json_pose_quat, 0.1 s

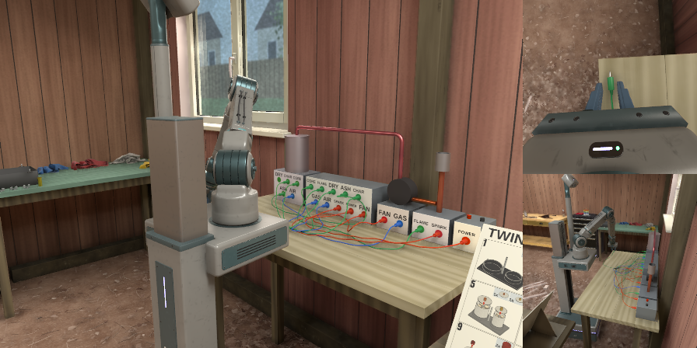R 319 485 38, 5 49 -87, 100 -9 0, 26. Base. Camera -765 -890 522, 71 67 -19, 68 -73 -2
{"arm": {"position": [0.319, 0.485, 0.038], "rotation": [0.172, -0.713, -0.653, -0.189], "gripper": 0.026}, "base": [0.000, 0.000, 0.000]}

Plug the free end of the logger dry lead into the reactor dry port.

{"arm": {"position": [0.320, 0.486, 0.022], "rotation": [0.175, -0.709, -0.656, -0.192]}}
